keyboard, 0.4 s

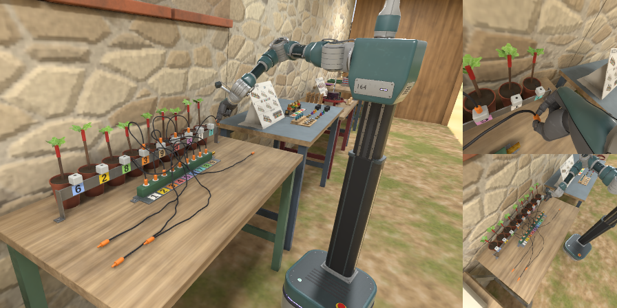R -48 369 1389, -36 93 -7, -18 0 98, 1, tips 14 36 124, 16 59 125, 7 45 63, -10 43 56, -22 41 51. Base. Camera 558, 2 37 93, 100 -6 0

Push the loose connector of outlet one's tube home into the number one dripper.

> a49 f7 w37 k1 e7 j14 x1 thumb 1 4 -2 index 0 -4 -1 middle 0 0 -1
